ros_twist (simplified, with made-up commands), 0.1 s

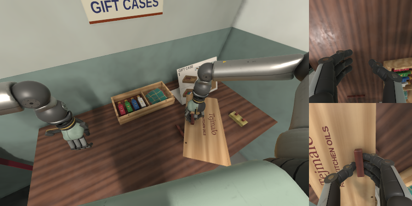R 442 -321 960, -9 -3 -100, 44 90 -7, 13, tips 0 -17 144, 23 13 146, 0 13 146, -23 13 146. L 408 263 1011, 0 -1 -100, 100 0 0, 39, tips 0 30 145, 23 -28 147, 0 -27 147, -23 -28 146. Base. Head -12 50. Camera 130 -17 1539, 63 -13 -77, -21 -98 0

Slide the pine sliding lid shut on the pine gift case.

right_twist: {linear: {x: -0.039, y: 0.068, z: 0.023}, angular: {x: 0.06, y: -0.02, z: 0.71}}
right_gripper: {position: 0.000}
right_thumb: {thumb_x: 0.000, thumb_y: 0.000, thumb_z: 0.000}
right_index: {index_x: 0.000, index_y: 0.000, index_z: 0.000}
right_middle: {middle_x: 0.000, middle_y: 0.000, middle_z: 0.000}
right_ring: {ring_x: 0.000, ring_y: 0.000, ring_z: 0.000}
left_twist: {linear: {x: 0.000, y: 0.000, z: 0.000}, angular: {x: 0.00, y: 0.00, z: 0.00}}
left_gripper: {position: 0.040}
left_thumb: {thumb_x: 0.000, thumb_y: 0.000, thumb_z: 0.000}
left_index: {index_x: 0.000, index_y: 0.000, index_z: 0.000}
left_middle: {middle_x: 0.000, middle_y: 0.000, middle_z: 0.000}
left_ring: {ring_x: 0.000, ring_y: 0.000, ring_z: 0.000}
cmd_vel: {linear: {x: 0.000, y: 0.000}, angular: {z: 0.00}}
head: {pan: 0.00, tilt: 0.00}
